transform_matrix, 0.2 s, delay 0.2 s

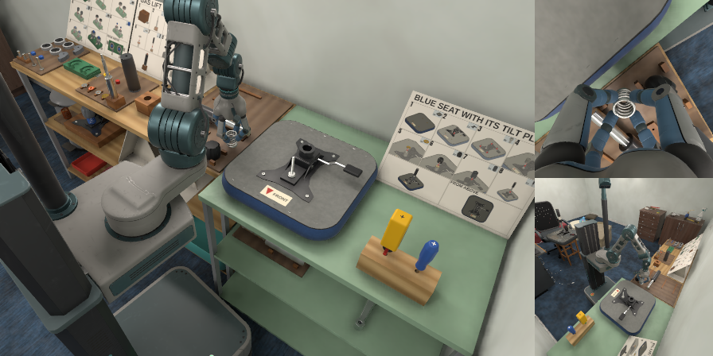R 504 146 78, 0 0 -100, -25 97 0, 34, tips 0 -26 157, 26 0 157, 0 27 157, -27 0 157. Base. Camera -169 -617 921, 52 46 -72, 68 -73 2
matrix: -0.969 -0.248 0.000 0.504 -0.248 0.969 -0.002 0.146 0.001 -0.002 -1.000 0.078; gripper: 0.034; thumb: 0.000 -0.026 0.157; index: 0.026 0.000 0.157; middle: 0.000 0.027 0.157; ring: -0.027 0.000 0.157
base: 0.000 0.000 0.000

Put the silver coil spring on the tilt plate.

matrix: -0.999 -0.041 0.002 0.503 -0.041 0.999 -0.002 0.087 -0.002 -0.002 -1.000 0.141; gripper: 0.018; thumb: 0.000 -0.018 0.154; index: 0.013 0.000 0.152; middle: 0.000 0.015 0.152; ring: -0.016 0.000 0.153
